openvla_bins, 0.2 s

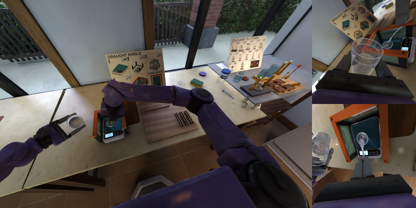R -228 93 530, -35 67 66, 89 4 45, 6. L -399 88 533, 45 -44 78, 56 82 14, 65. Base. Head -16 49. Camera 590, 0 -66 -75

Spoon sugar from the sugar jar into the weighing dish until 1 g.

131 132 125 160 122 110 1 128 128 128 128 128 128 148 128 128 128 128 128
